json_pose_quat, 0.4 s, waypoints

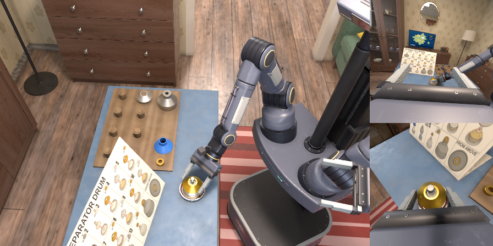R 535 -26 59, 68 25 -68, 34 -94 0, 75. L 300 288 412, 77 -64 -7, -63 -77 8, 110. Base. Camera 816 534 1213, -25 -57 -78, -91 41 0
{"right": {"position": [0.535, -0.026, 0.059], "rotation": [0.070, -0.904, -0.160, -0.391], "gripper": 0.075}, "left": {"position": [0.300, 0.288, 0.412], "rotation": [0.259, 0.697, -0.219, 0.631], "gripper": 0.110}, "base": [0.000, 0.000, 0.000]}

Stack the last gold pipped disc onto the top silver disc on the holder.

{"right": {"position": [0.535, -0.027, 0.048], "rotation": [0.065, -0.904, -0.159, -0.391], "gripper": 0.088}, "left": {"position": [0.300, 0.289, 0.412], "rotation": [0.259, 0.697, -0.220, 0.632]}}
